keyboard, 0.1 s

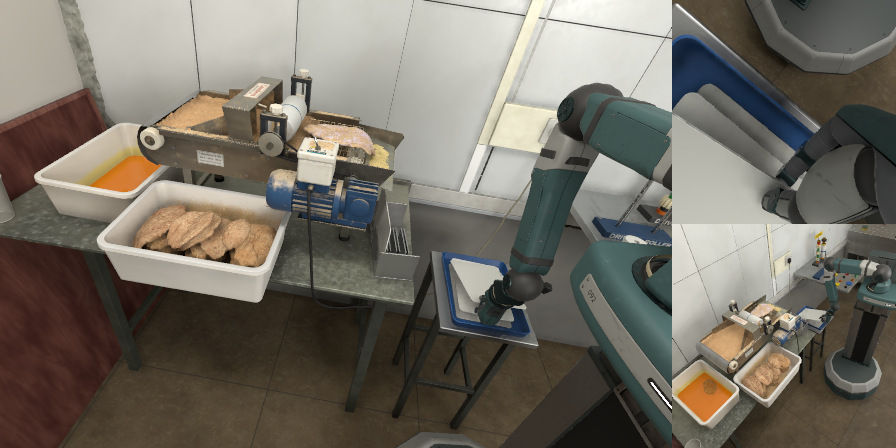R 493 724 673, 13 47 87, -14 88 -45, 0, tips 16 44 123, 17 55 125, 6 45 63. Base. Camera 1465, 7 60 79, 99 -12 0

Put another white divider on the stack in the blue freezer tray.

> f3 k1
